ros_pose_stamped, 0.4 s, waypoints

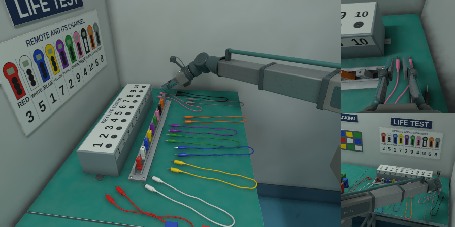R 597 775 57, 3 82 -57, 100 -3 0, 20. Base. Camera -385 571 538, 83 15 -53, 16 -99 -4
pose: {position: {x: 0.5970, y: 0.7748, z: 0.0569}, orientation: {x: -0.637, y: -0.618, z: -0.332, w: 0.320}}
gripper: {position: 0.0196}
base: {forward: 0.0000, left: 0.0000, turn_left: 0.000}

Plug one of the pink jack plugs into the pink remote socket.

pose: {position: {x: 0.5952, y: 0.7861, z: 0.0207}, orientation: {x: -0.640, y: -0.613, z: -0.333, w: 0.322}}
base: {forward: 0.0004, left: 0.0000, turn_left: 0.000}
